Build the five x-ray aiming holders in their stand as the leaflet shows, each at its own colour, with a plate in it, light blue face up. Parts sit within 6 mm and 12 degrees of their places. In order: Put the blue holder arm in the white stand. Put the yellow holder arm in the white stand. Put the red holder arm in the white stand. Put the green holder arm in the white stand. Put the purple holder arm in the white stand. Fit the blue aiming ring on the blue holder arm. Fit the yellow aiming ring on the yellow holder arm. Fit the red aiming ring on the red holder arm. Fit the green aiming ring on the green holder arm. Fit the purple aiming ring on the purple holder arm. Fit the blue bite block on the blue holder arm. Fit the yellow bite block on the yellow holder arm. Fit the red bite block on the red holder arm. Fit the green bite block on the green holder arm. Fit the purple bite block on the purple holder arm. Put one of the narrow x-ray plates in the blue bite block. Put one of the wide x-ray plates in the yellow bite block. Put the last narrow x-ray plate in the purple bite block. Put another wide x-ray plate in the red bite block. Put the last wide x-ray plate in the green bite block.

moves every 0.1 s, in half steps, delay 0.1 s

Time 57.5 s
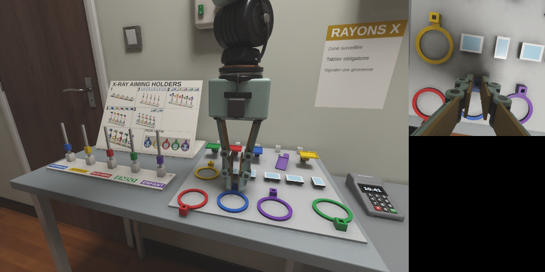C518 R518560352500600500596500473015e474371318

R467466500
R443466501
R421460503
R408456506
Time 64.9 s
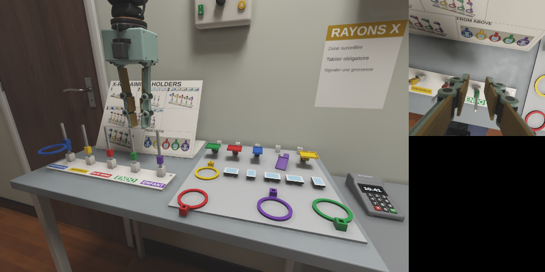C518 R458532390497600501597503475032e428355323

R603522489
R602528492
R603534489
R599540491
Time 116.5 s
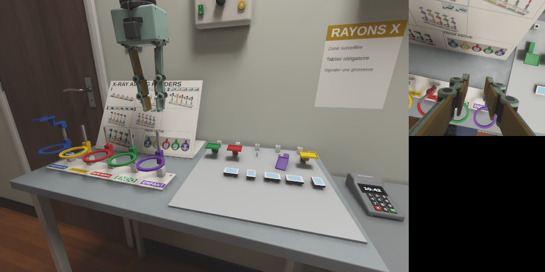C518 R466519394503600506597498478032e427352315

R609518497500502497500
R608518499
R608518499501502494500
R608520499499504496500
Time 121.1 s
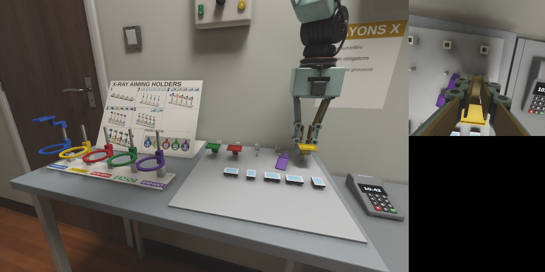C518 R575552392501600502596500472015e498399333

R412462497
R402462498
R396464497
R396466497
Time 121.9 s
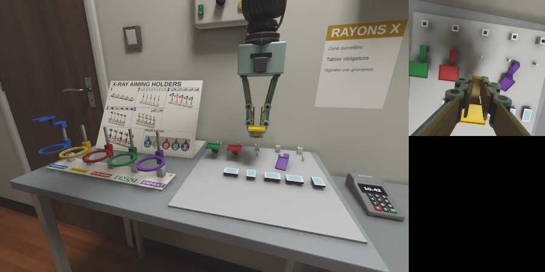C518 R531537391503600502596498473015e467373328

R395468498
R395468498
R396468497499498506500
R395468498
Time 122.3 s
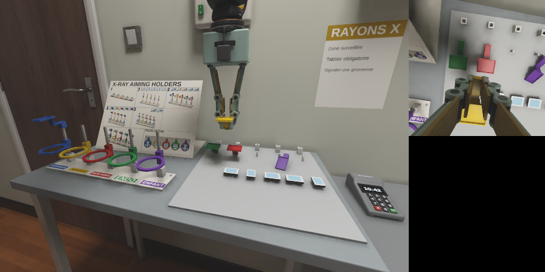C518 R508530391502600502596498474015e452363324

R395470498
R395474498
R394478497
R392480498
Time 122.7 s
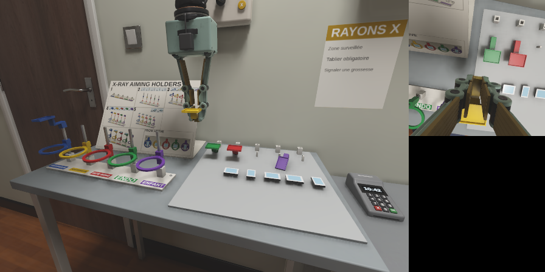C518 R487525390502600502596498474015e437356319

R392484498
R392490498499498506500
R390494499499498506500
R390498499
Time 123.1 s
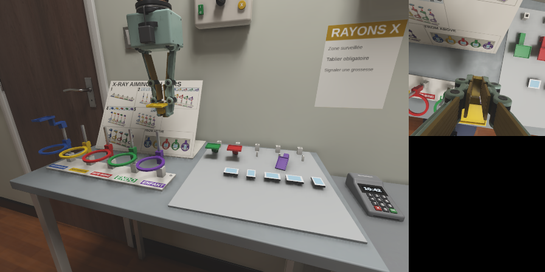C518 R460521390503600502597498474015e424351315

R390502499
R389506497
R389508497499498506500
R390506499
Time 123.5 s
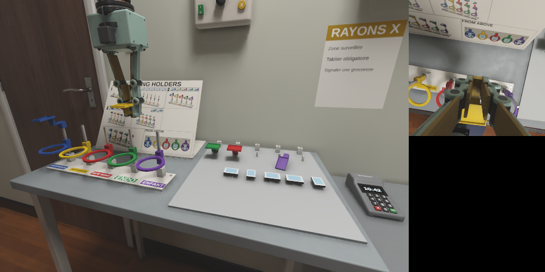C518 R436522389503600502597498475015e412349313

R390508499
R394508497
R405508498
R419506500
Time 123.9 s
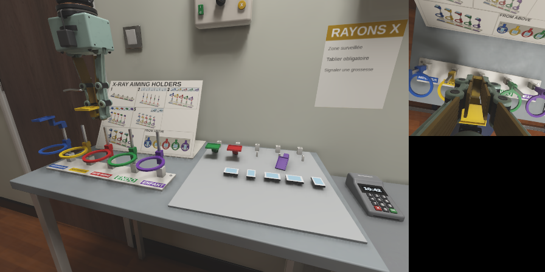C518 R416524389503600502597497475015e402348313

R442504500
R462502499
R483502501
hold
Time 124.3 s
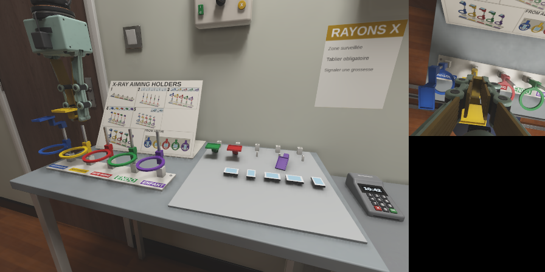C518 R404525389501600502597499475015e399348313

R501500502
hold
hold
R500508500502500499500
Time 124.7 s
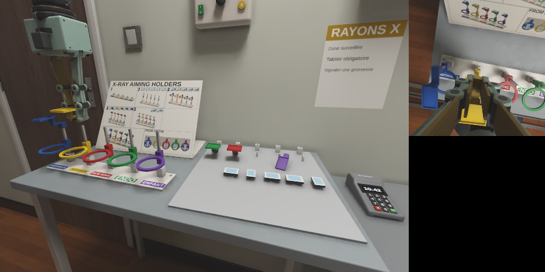C518 R404525389500600502597500475015e400348314

R500516500504500499500
R498518501
R500514503
R500514500500498497500
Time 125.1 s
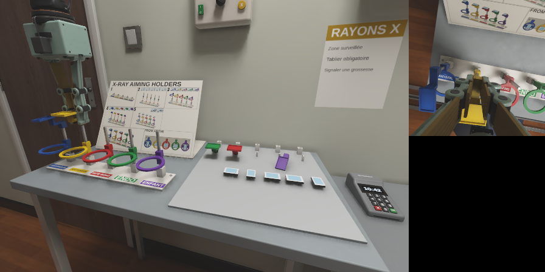C518 R404528389500600503597500475015e400349316

R500514500502494496500
R500512500504492495500
R500512500504492492500
R499508498504494489500
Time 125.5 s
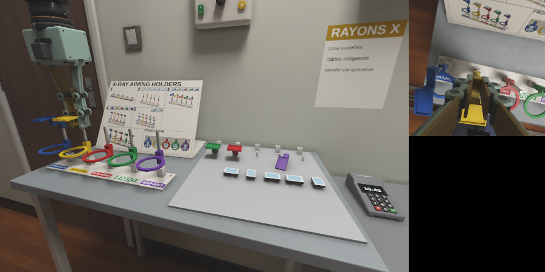C518 R404531389503600505598498480015e398350317

R497504500504498489500
R498500501502500493500
hold
hold
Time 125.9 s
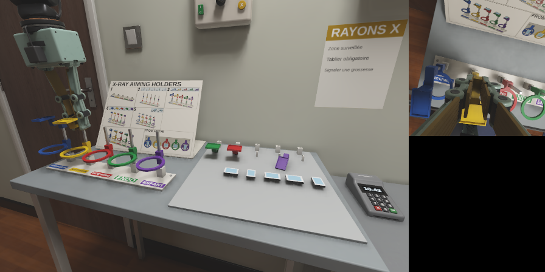C518 R404531389509599506598492481015e396350317

R500500500502500499517
hold
hold
hold
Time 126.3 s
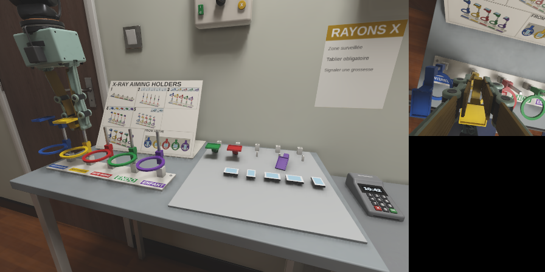C518 R404531389510599507598492481032e396350317

hold
hold
R500482500
R504458502
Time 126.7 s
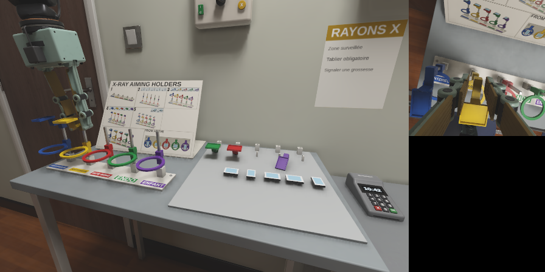C518 R404528389510599507598492481032e396349316

R514430502
R529420505500502503500
R555424508
R579444514498502501500
